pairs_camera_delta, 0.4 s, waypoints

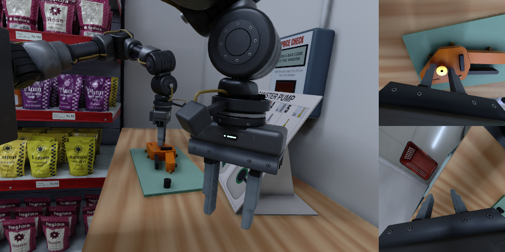R 52 113 300, -7 98 20, -86 -16 48, 42. L -104 58 828, -7 98 19, -6 19 -98, 33. Base. Camera 281, 7 -98 -19

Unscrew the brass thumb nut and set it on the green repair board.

R: position x=+0 y=+0 z=+0 | L: position x=+1 y=+0 z=-1 rotation rx=-3.4 ry=+50.5 rz=+9.9
